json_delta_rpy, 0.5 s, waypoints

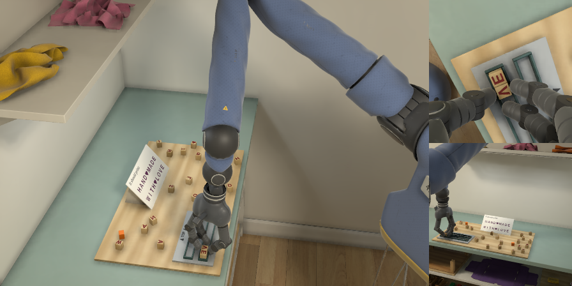R 575 -383 848, 8 -5 -100, 48 -87 8, 12, tips 0 -17 176, 15 21 178, -15 13 176. Base. Camera 1017 576 1920, -36 -74 -57, -90 43 1

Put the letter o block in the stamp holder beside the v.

{"arm": {"position": {"x": -1.2, "y": -3.7, "z": 25.0}, "rotation": {"roll": 0.1, "pitch": 0.0, "yaw": -0.3}, "grip": 0.14, "thumb": {"thumb_x": 0.0, "thumb_y": -5.6, "thumb_z": 1.2}, "index": {"index_x": 0.0, "index_y": 0.6, "index_z": -1.0}, "middle": {"middle_x": 0.0, "middle_y": 7.5, "middle_z": 2.3}}}
